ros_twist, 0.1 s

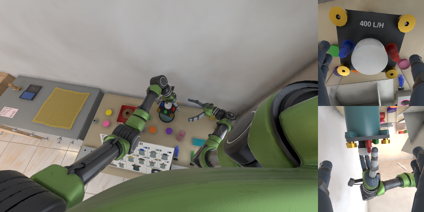R 412 -318 181, 33 92 -22, -94 34 0, 126, tips 0 -75 145, 12 74 147, -12 74 147. L 478 -181 179, 0 -1 -100, -64 -77 0, 126, tips 0 75 146, 12 -73 147, -12 -73 147. Base. Head -14 63. Camera 95 -18 984, 44 -11 -89, -25 -97 0

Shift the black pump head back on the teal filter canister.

right_twist: {linear: {x: 0.000, y: 0.000, z: 0.000}, angular: {x: 0.00, y: 0.00, z: 0.00}}
right_gripper: {position: 0.126}
right_thumb: {thumb_x: 0.000, thumb_y: 0.000, thumb_z: 0.000}
right_index: {index_x: 0.000, index_y: 0.000, index_z: 0.000}
right_middle: {middle_x: 0.000, middle_y: 0.000, middle_z: 0.000}
left_twist: {linear: {x: -0.176, y: 0.039, z: 0.068}, angular: {x: 0.03, y: -0.02, z: 0.10}}
left_gripper: {position: 0.126}
left_thumb: {thumb_x: 0.000, thumb_y: 0.000, thumb_z: 0.000}
left_index: {index_x: 0.000, index_y: 0.000, index_z: 0.000}
left_middle: {middle_x: 0.000, middle_y: 0.000, middle_z: 0.000}
cmd_vel: {linear: {x: 0.000, y: 0.000}, angular: {z: 0.00}}
head: {pan: 0.00, tilt: 0.00}
